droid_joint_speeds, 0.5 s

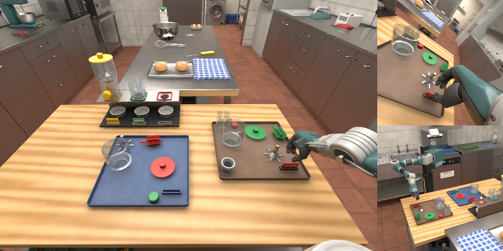R joints 93 130 -104 122 -123 43 -139, 283 -558 100, 12 -3 -99, 81 -57 12, 18, tips 15 30 125, 24 63 125, 6 63 125, -10 40 66, -22 39 60. Torso joints 667. Base. Head -30 41. Camera 122 -48 578, 65 -38 -65, -50 -86 0

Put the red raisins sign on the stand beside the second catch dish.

[-0.10, 0.04, -0.04, -0.14, 0.24, -0.19, -0.40, 0.81, 0.000, 0.000, 0.000, 0.000, 0.000, 0.000, 0.000, 0.000, 0.000, 0.000, 0.000, 0.000, 0.000, 0.000, 0.000, -0.002, 0.000, 0.000, 0.000, 0.00, 0.00]
